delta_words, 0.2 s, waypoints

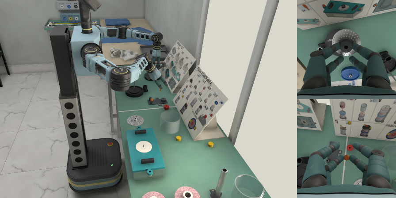R 109 701 1277, 54 82 18, 31 0 -95, 29, tips 18 -23 131, 19 23 131, -19 14 129, -19 -14 130. L 81 756 1697, 0 100 1, 1 1 -100, 23, tips 19 19 131, 19 -21 131, -19 -15 130, -19 15 130. Base. Camera 885, 2 54 84, 100 -3 0

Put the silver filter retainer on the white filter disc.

R right 8 up 11 near 15 cw 6 open 1t500500500i500501500m500498499r500502498 L right 9 up 13 near 64 cw 9 close 15t500496498i500506498m500500500r500499500 B500500500
